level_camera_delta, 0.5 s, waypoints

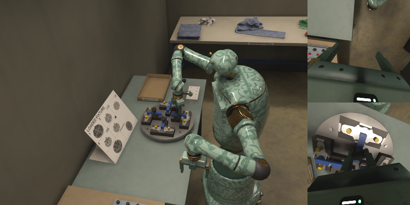R 66 1175 1422, 0 100 0, 27 0 -96, 35. L 101 1081 826, 0 100 0, 94 0 -33, 110. Base. Camera 2126, -6 61 79, 100 9 0

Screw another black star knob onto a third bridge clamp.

R500502500500549500465 L500500500 B500500500
